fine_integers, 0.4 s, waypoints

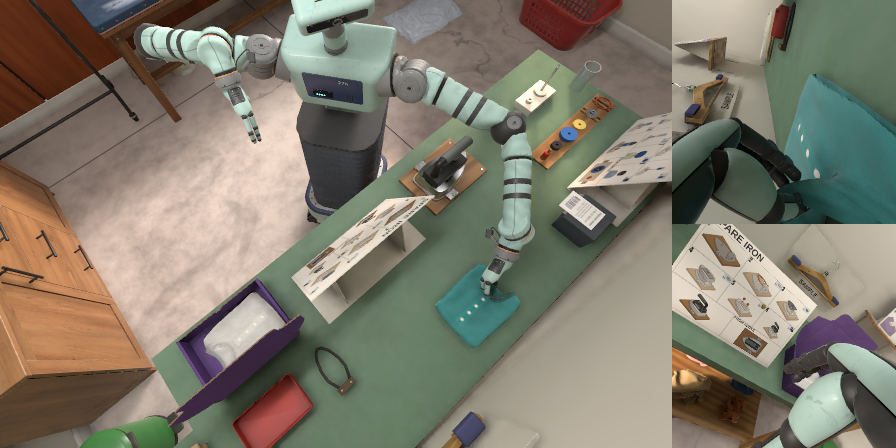R 358 -168 320, 4 3 -100, 82 57 5, 81, tips 13 -10 103, 18 89 104, 3 90 105. L 597 587 51, 44 31 -85, -80 55 -21, 12, tips 13 -22 104, 17 -46 105, 3 -49 105. Base. Camera 869 232 1078, -34 -13 -93, -24 97 -5
35841,-16819,31979,14379,27642,765,8060,1269,-1046,10327,1779,8914,10422,342,8973,10524,59716,58706,5149,-12648,22480,774,1230,1273,-2231,10415,1726,-4589,10525,313,-4853,10452,0,0,0

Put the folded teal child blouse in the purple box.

35858,-16827,31972,14387,27653,774,8060,1258,-1031,10331,1784,8895,10429,337,8960,10529,59568,58813,7834,-12675,22569,825,0,1669,-5323,9067,1591,-2496,9414,424,-3912,10001,-5,2,1
